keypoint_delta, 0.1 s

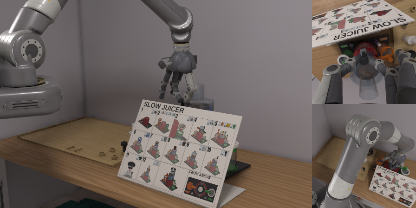R 94 319 1481, 3 100 5, -54 -2 84, 20, tips 0 -23 175, 30 97 175, 0 20 177, -30 107 171. Base. Camera 595, 0 22 97, 100 2 0

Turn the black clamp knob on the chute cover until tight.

R499499500500500505501500495t500499501i500504498m500500500r500500500 B500500500
